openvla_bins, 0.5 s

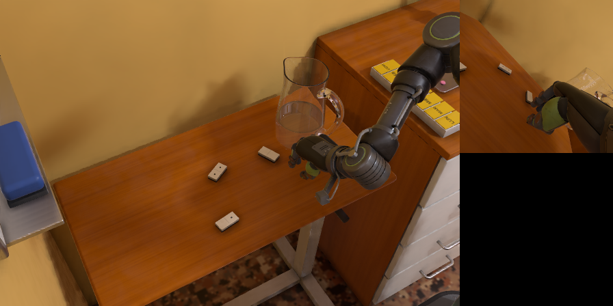R 155 32 1092, -13 46 88, -53 -78 33, 16, tips 16 33 113, 25 65 113, 7 67 114, -11 67 112, -27 68 99. Camera 1665, -1 -66 -75

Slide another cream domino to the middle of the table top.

92 117 136 168 130 70 51 128 128 128 128 128 128 128 128 128 128 128 128 128 128 128
